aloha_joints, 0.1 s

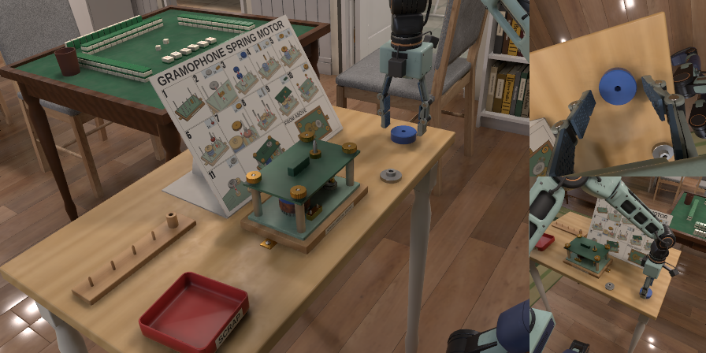R joints 26 43 -36 95 30 51 32, 353 -416 42, -1 -1 -100, -96 28 1, 75. Torso joints 278. Camera 189 698 611, 36 -77 -53, -92 -37 -10
[0.454, 0.757, -0.635, 1.665, 0.532, 0.897, 0.554, 0.54, 0.278]

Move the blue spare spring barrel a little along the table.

[0.457, 0.764, -0.630, 1.668, 0.537, 0.887, 0.551, 0.54, 0.278]
